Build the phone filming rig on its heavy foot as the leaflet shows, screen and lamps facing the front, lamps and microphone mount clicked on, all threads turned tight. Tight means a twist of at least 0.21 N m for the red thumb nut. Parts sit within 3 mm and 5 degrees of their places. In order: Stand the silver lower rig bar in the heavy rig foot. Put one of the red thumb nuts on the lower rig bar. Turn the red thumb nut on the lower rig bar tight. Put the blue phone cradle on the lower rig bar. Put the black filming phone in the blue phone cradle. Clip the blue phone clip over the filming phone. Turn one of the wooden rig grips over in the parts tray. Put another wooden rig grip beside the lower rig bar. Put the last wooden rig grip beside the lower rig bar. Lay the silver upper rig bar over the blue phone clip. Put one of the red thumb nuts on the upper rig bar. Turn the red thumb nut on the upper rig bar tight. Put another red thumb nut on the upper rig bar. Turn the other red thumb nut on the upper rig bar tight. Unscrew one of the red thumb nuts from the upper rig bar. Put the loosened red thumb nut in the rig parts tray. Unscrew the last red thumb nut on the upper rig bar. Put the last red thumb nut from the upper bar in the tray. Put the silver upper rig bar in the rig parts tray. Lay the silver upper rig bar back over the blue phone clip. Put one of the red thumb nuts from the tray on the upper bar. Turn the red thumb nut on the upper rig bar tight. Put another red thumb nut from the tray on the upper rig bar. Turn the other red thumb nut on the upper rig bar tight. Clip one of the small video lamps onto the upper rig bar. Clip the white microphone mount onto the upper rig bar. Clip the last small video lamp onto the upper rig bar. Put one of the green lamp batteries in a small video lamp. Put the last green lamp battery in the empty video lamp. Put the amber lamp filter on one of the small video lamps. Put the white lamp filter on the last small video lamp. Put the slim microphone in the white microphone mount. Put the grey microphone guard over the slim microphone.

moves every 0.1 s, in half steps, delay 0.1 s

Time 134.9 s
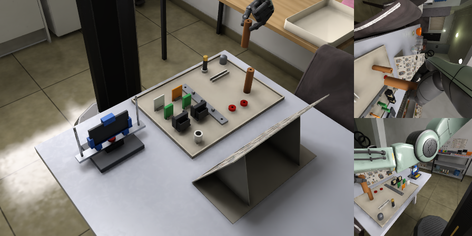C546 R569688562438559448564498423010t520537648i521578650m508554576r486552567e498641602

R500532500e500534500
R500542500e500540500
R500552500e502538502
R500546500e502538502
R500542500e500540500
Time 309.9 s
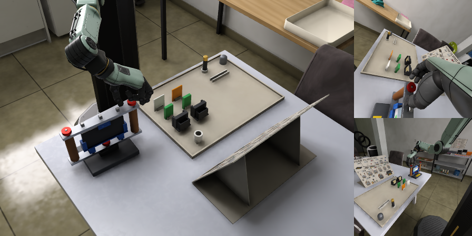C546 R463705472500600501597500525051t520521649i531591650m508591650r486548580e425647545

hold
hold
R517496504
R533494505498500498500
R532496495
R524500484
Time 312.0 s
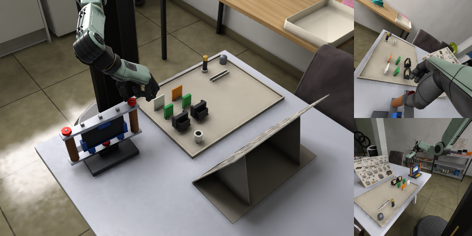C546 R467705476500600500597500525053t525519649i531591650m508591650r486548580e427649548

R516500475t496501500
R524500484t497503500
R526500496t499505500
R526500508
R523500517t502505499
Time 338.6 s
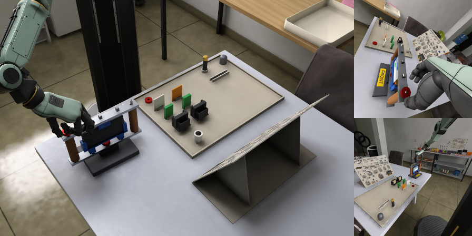C546 R422705437500600501600500508055t516517649i531590650m508591650r486549580e405609505

R527500504t501507500e516540524
R524502513t504508500
R519502521t506508500
R513502530t509508500
R501504536t510505500
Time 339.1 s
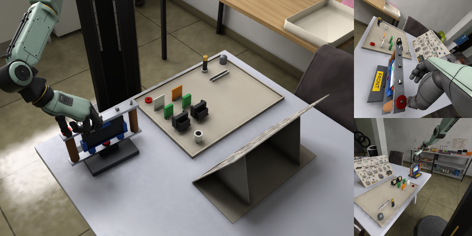C546 R428705438500600500600500509049t511523648i531590650m508591650r486549580e409618510

R489504536t513501501
R476504528t512496501
R468502515t507493501
R468502501t503492501
R474500490t496495501
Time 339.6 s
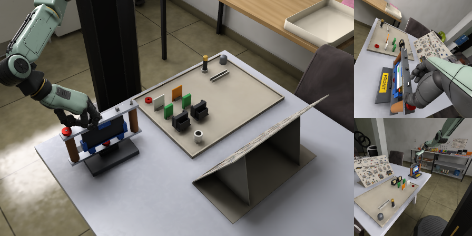C546 R424705445500600500600500509046t525525648i531590650m508591650r486549580e408628519

R481498481t494497500
R488498476t495499500
R496498472t494500500
R504500473t493501500i499496500
R514500476t493503500i500499500
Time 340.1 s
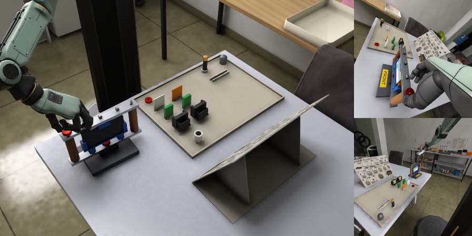C546 R420705440500600501600500508053t522518649i531591650m508591650r486549580e405618511

R526498484
R531498493t497506499i500501500
R529500504
R526500510t503509499
R521502521t506508499
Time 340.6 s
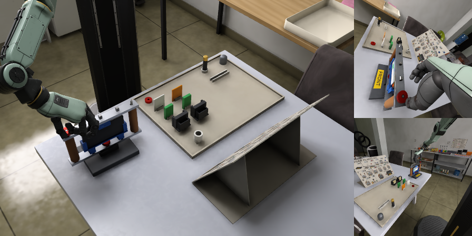C546 R425705437500600500600500509053t512518648i531591650m508591650r486549580e407611505

R515502530t508507500
R503504536t510505500
R491502536t513501501
R478504530t514496502
R470502517t508493502
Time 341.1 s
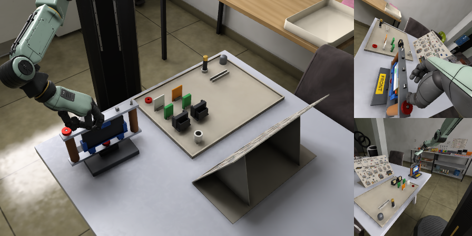C546 R427705443500600500600500509041t520531647i531591650m508591650r486549580e410626517

R470502503t504491502
R474502490t497495500
R481500481t495497500
R488498476t495499500
R496498472t494499500i500496500
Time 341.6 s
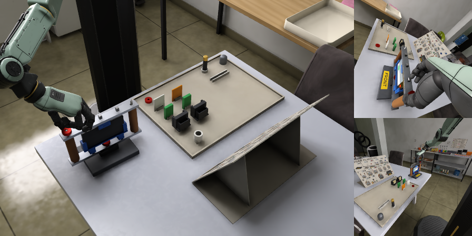C546 R421705442500600501600500509052t525522649i531594650m508591650r486549580e406624516

R506498473t493501500
R514500476t493502499
R526500482t494504499
R531498491t497505499i500501500
R529498502t499507499
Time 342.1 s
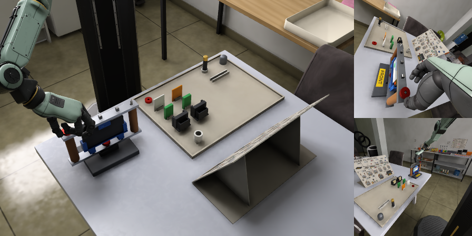C546 R423705436500600501600500508055t516516649i531590650m508591650r486549580e405608504

R524500509t502508500
R521502517t504508500
R516502524t507508500
R509504533t509506500
R498504537t511503501
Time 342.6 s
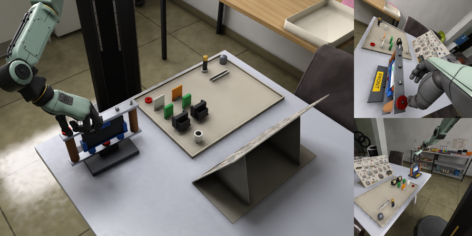C546 R428704439500600500600500509046t510525647i531591650m508591650r486549580e409619511

R485504535t514498501
R473502524t511493501
R469502511t506491501
R471502496t500492501
R478502485t496496501
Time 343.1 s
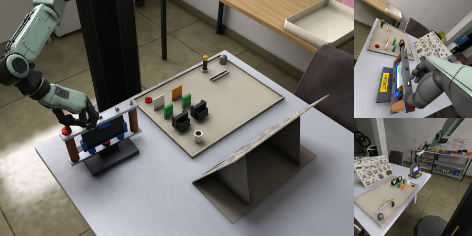C546 R423705445500600500600500509048t525524648i531591650m508591650r486549580e408628519

R487500478t495498500
R487498478t495500500i499497499
R473498484t494501500
R470500490t494501500i500497500
R482502499t498501500i500498500
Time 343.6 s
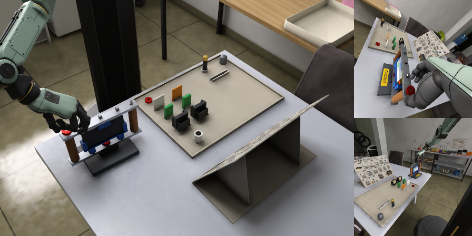C546 R417705440500600501600500508050t519521649i530591650m508591650r486549580e404618511

Rt501500500i500500501
R502500502i500501500
hold
hold
R516502500
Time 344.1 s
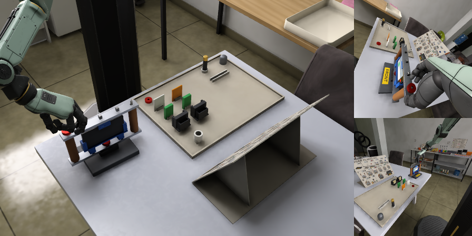C546 R416705440500600500600500509050t519522649i531590650m508591650r486549580e402616510

R532502497
R529502492
R516500485498500500500
R514500484
R518498487t498506499e504448463
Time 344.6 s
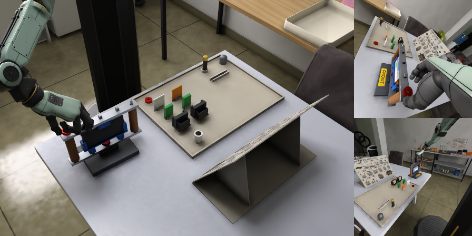C546 R421705438499600500600501508055t521517649i531591650m508591650r486549580e405614508

R527496492e511474480
R530500497t499509499e515518508
R531500507t502510499
R525502518t504510499
R514502528t506508500
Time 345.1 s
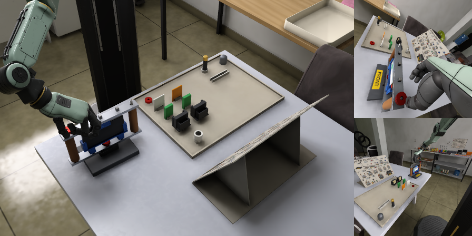C546 R427705436499600499600501509051t514521648i531591650m508591650r486549580e408613506

R501502532t507505500
R491504532t507500501
R482502525t506496501
R472502518t505493502
R469504507t503490502
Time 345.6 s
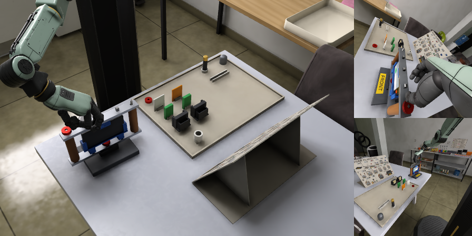C546 R427705443500600499600500509040t522531647i531591650m508591650r486549580e410627518

R469502493t500489501
R473500480t497489501
R482500472t495491500
R494500473t493496500
R503500477t494499500
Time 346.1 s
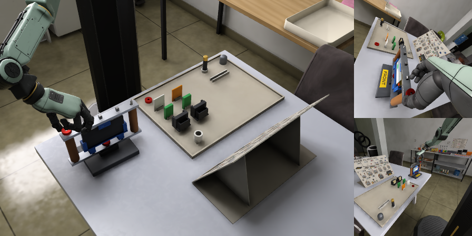C546 R420705440500600500600500508055t523517649i531591650m508591650r486549580e406621513

R509498482t496501500
R514498488t498503500
R521498493t499504500e508460471
R526500496t501505500e513494494
R527502502t503506500e515540520
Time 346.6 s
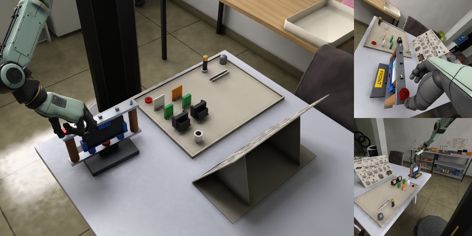C546 R424705436500600500600500509055t515517649i531591650m508591650r486549580e406607503

R524502513t504506499e516568540
R516502524t506506499e514576551
R507502531t507503500
R495502533
R482502529t505496501
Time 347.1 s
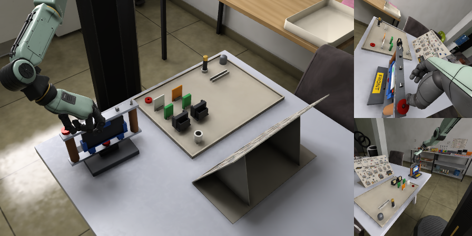C546 R429705440500600499600501509044t519528648i531591650m508591650r486549580e410622513

R472502518t503493501
R469502509t501491501
R469502495t498491501
R472500486t496492501
R480498475t494495501
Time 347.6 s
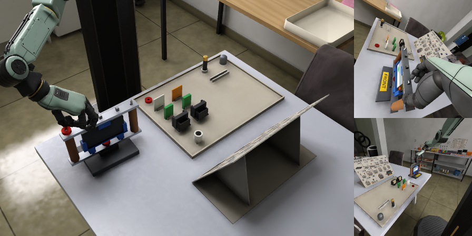C546 R422705443500600500600500508051t526521649i531591650m508591650r486549580e407627518

R484500474t494498500
R475500484t495501500
R471500494t497503499
R480498501t500504500
hold
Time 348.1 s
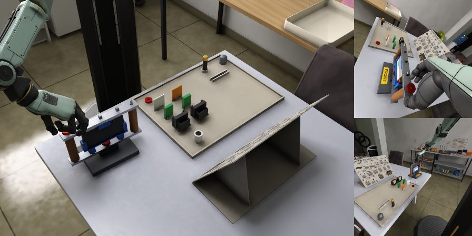C546 R416705439500600500600500508053t518519649i531591650m508591650r486549580e403615509

Rt501502500
hold
hold
R500500498t501501500m500499500
R500500498500500498500t501504500i500496500m500496500
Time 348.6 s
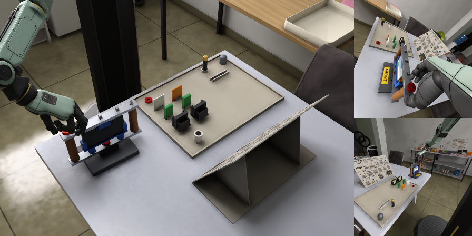C546 R416705439500600500600500509050t519521649i531591650m508591650r486549580e403616509

Rt500505500i500495500m500495500
Rt500505500i500495500m500495500
Rt500504500i500495500m500496500
Ri500499500m500499500
Rt501511498i500495499m500495499r500500498
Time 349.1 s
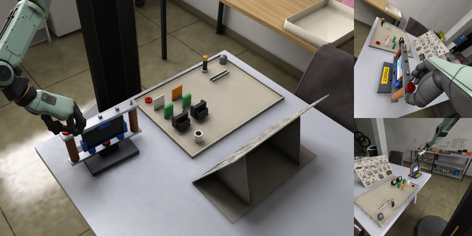C546 R416705439501600500600499509037t520528649i531584650m508584650r486549580e402614508

Rt500502500i500497500m500497500r500499500
Rt500503500i500496500m500496500r500500501
Rt499497501i500497501m500496501r500500501
Ri500496500m500495500
Ri500495500m500495500
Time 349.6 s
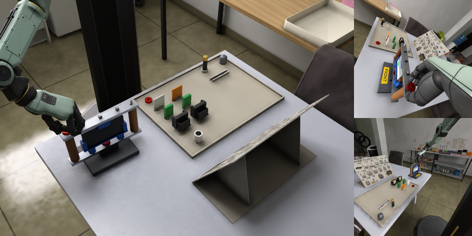C546 R416705439501600500600499509028t520531649i531579650m508578650r486548580e402614508

Ri500494500m500495500
Ri500495500m500495500
Ri500500499m500498500
Rt500507499i500498499m500498499r500500499
Rt501511498i499496499m500497498r500500497
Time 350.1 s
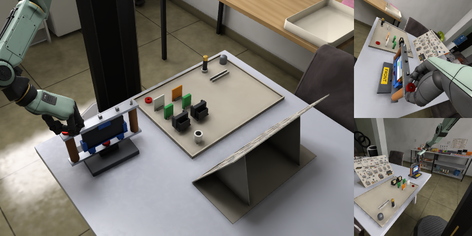C546 R416705439501600500600499509024t519530649i531574650m508573650r486549580e402614508

Rt501511498i499495499m500496498r500500496
Ri499494499
Rt500510498i499493498m500495498r500500497
Rr500500497
Ri499493498r500500497
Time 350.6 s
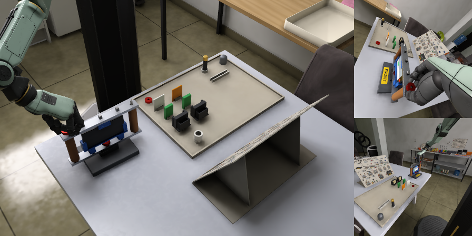C546 R416705439501600500600499509021t519534649i531574650m508572650r487549574e402614508

Rt501511497m500495498r500501497
Ri499493498r500501497
R500498500m500494498r500501497
R500490500r500501497
R500482500
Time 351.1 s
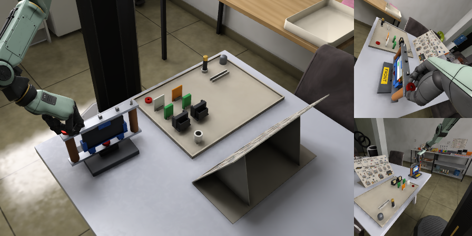C546 R416705439501600500600499508020t519534649i531574650m508572650r486550569e402614508

R500480500
R500482502r500501499
R500488500
hold
R500500500
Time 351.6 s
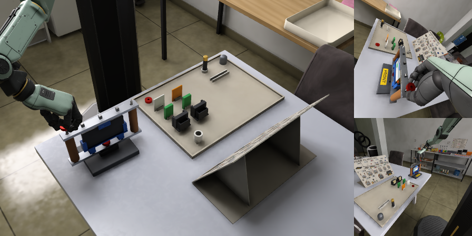C546 R416701439501600500600499509020t519533649i531574650m508572650r486551567e403619512

hold
R500498502
R507486509
R515474518
R523478533
R531488544
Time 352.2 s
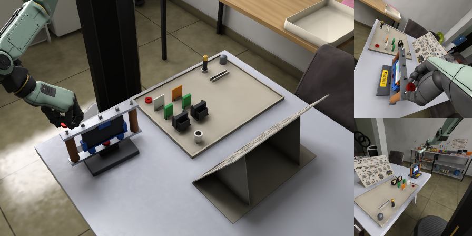C546 R417698441501600500600499509020t519533649i531574650m508572650r486551567e404624516

R536494551
R544498560
R553504571t502512497i499493498m499495498
R561510580502498500500
R564514585
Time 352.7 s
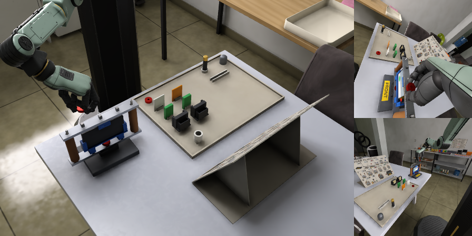C546 R428696456500600499600500508020t519534649i531574650m508572650r486551567e411640534

R564518587
R564520585
R563522583
R561524584
R561528584
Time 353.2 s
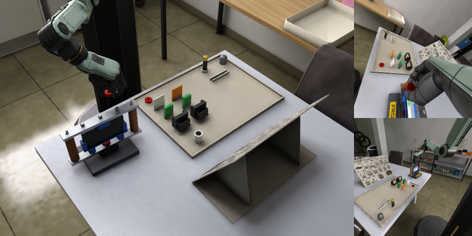C546 R446701479500600499600500509020t520534649i531574650m508572650r486551567e419653557

R561532584
R559534582
R559536580500498498500
R559540580
R556546578
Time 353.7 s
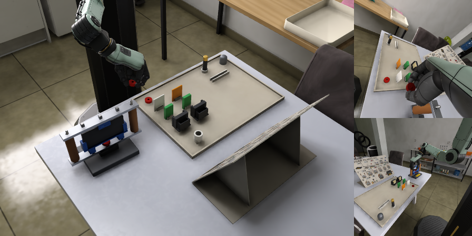C546 R463710502500600500600500510020t520534649i531574650m508572650r486551567e422658579

R554552577
R554558573
R549566567
R543574558
R533580546
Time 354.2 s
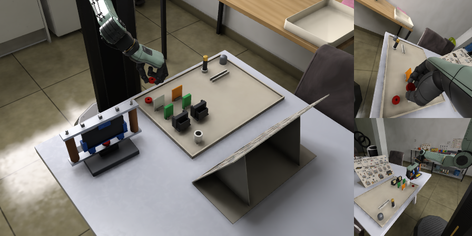C546 R478725523500600500599500510020t520534649i531574650m508572650r486551567e419658595

R520578527i499492497m500496498
R510566513
R502546502
R500526498
hold
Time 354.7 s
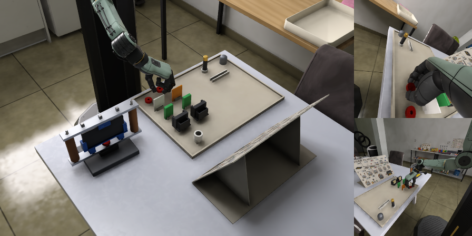C546 R484743530500600500599500510020t520533649i531573650m508572649r486551567e418658595

R500500500
hold
hold
R502506500
R502514500
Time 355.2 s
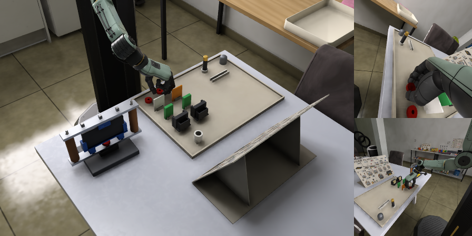C546 R484745530501600500599499510020t520533649i531573650m508572649r486551567e418658595

R502516500
R500514500502500500500
hold
hold
hold
